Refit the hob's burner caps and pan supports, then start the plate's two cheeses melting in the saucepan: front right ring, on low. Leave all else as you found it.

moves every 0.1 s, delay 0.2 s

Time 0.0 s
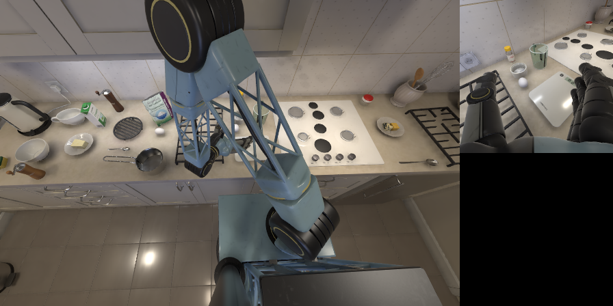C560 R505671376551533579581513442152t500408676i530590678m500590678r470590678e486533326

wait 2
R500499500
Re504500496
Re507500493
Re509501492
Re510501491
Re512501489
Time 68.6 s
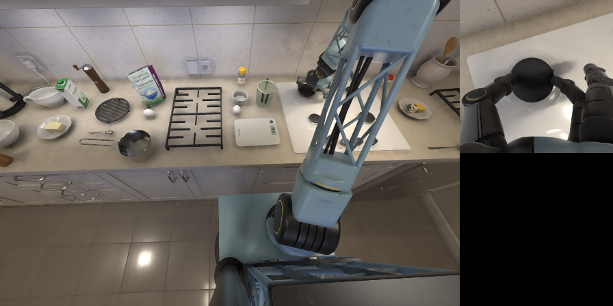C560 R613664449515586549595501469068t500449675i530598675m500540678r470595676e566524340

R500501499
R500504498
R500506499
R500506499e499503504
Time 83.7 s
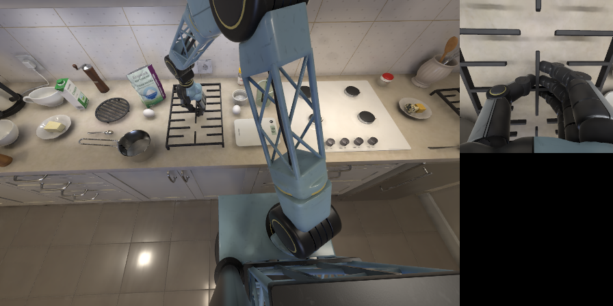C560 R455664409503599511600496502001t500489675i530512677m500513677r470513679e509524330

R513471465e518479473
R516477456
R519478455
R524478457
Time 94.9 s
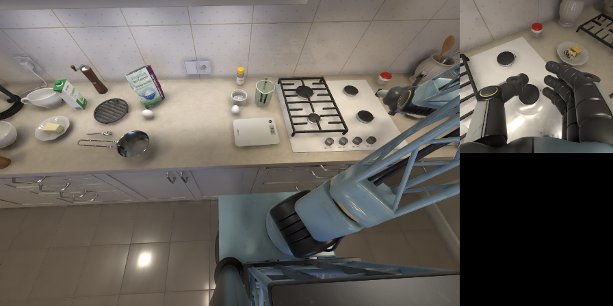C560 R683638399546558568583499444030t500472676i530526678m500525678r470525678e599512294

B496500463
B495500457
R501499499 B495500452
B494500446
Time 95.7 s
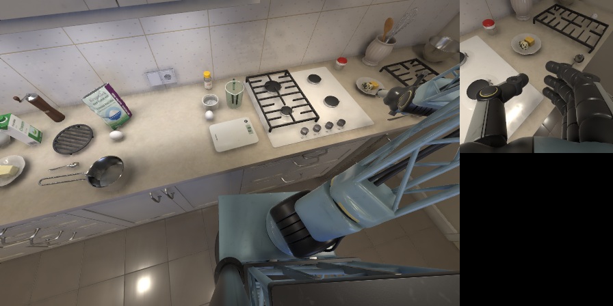C560 R683638398546558568583499444030t500472676i530526678m500525678r470525678e599512293

R501500499 B492501425
B492501422
B492501419
B491501418
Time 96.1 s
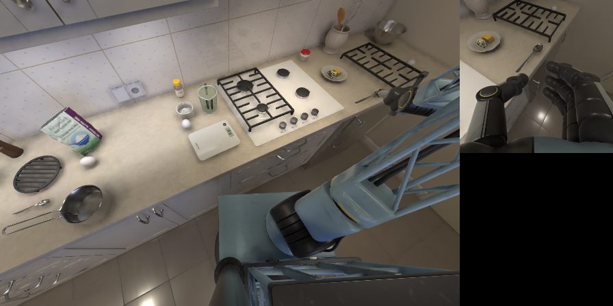C560 R683638398546558568583499444030t500472676i530526678m500525678r470525678e601512291

B491501416
R500499499500501500500 B491501415
B491501414
B491501415
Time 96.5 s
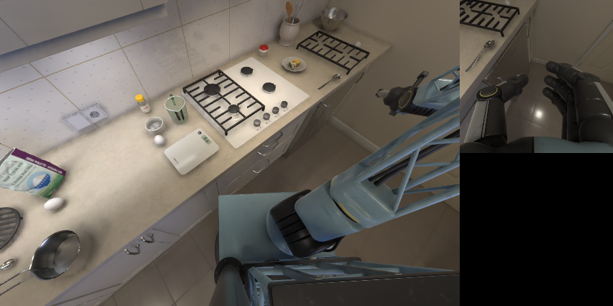C560 R683638398546558568583499444030t500472676i530526678m500525678r470525678e600512291

B491501415
B491501416
B491501417
B491501419
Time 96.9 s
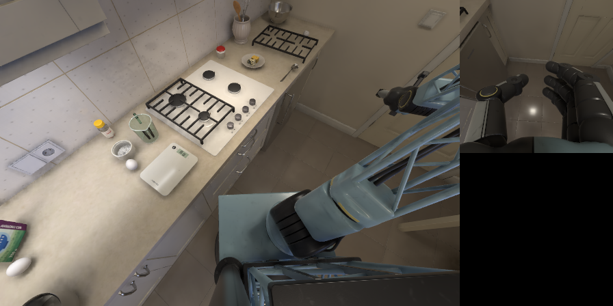C560 R683638398546558567583500444030t500472676i530526678m500525678r470525678e599512293

B491501421
B492501424
B493501427
B493501431
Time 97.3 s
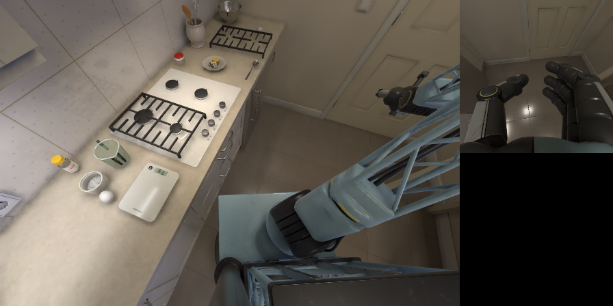C560 R683638398546558567583500444030t500472676i530526678m500525678r470525678e599512293

R499500500 B493501435
R499500500 B494500440
B494500445
B495500449
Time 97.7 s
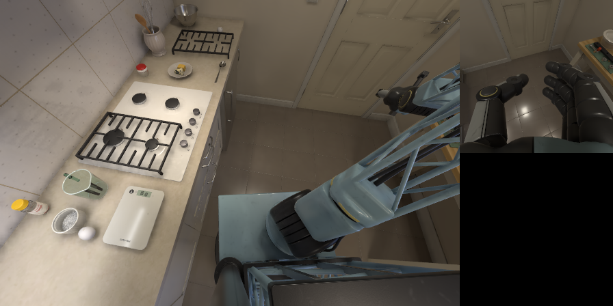C560 R683638398546558567583500444030t500472676i530526678m500525678r470525678e599512293

B495500454
B496500460
R499500501 B496500466
B497500472
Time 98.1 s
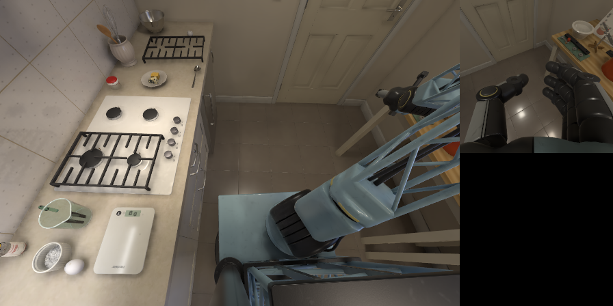C560 R683638398546558567583500444030t500472676i530526678m500525678r470525678e599512294

R499500501 B498500479
R499500501500499500500 B499500485
R498500501 B499500491
B501500497
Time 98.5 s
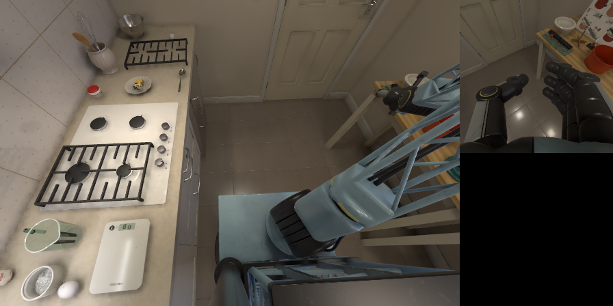C560 R683638398546558567583500444030t500472676i530526678m500525678r470525678e599512294

B507500500
R500500501 B515500501
B524500500
B533500499
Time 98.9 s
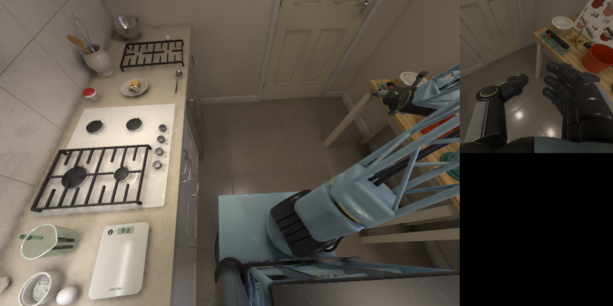C560 R682638399546558568583500445030t500472676i530526678m500525678r470525678e599512294

B542500499
B549500499
B555500499
B561500499
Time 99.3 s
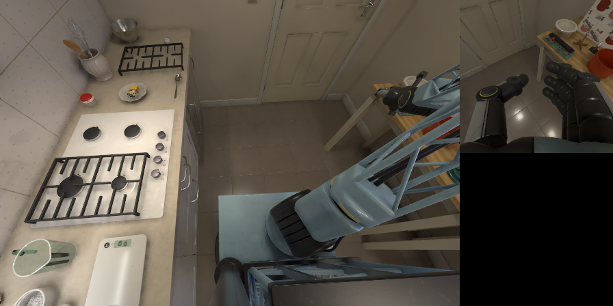C560 R683638399546558568583500445030t500472676i530526678m500525678r470525678e599512293

B566500499
B570500499
B573500499
B574500499
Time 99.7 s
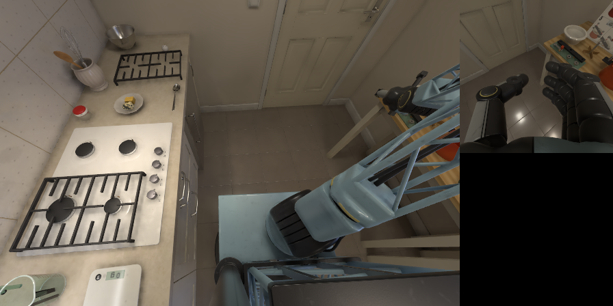C560 R683638399546558568583500444030t500472676i530526678m500525678r470525678e599512293

B575500499
B575500499
B573500499
B570500499
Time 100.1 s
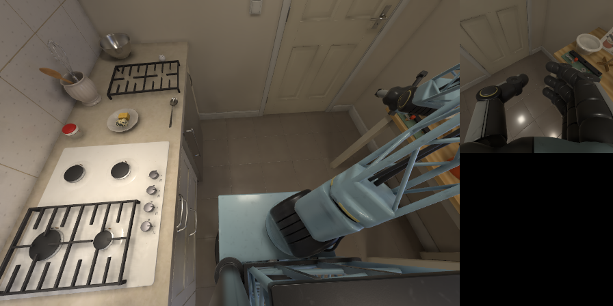C560 R683638399546558568583500444030t500472676i530526678m500525678r470525678e599512293

B566500500
B562500500
B556500500
B549500499
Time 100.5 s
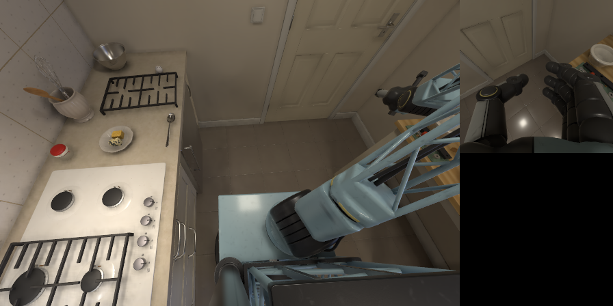C560 R683638399546558568583499444030t500472676i530526678m500525678r470525678e599512293

B542500499
B534500499
B525500500
B516500500
